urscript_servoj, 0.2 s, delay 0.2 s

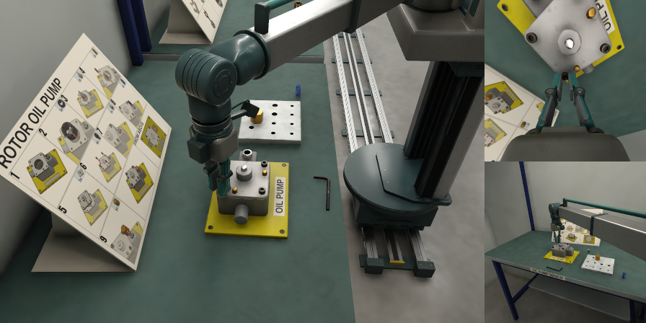R joints -55 93 266 266 1 -94 0, 617 810 949, -2 0 -100, -82 57 2, 11. Torso joints 627. Base. Camera 504 1326 1477, 10 -74 -67, -99 -10 -3
servoj([-0.9567, 1.6309, 0.266, 0.266, 0.0156, -1.6367, -0.0006])
rq_move(227)
set_torso([0.627])
set_base([0.000, 0.000, 0.0000])

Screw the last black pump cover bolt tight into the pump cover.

servoj([-0.9530, 1.6311, 0.265, 0.265, 0.0129, -1.6372, 0.7102])
rq_move(255)
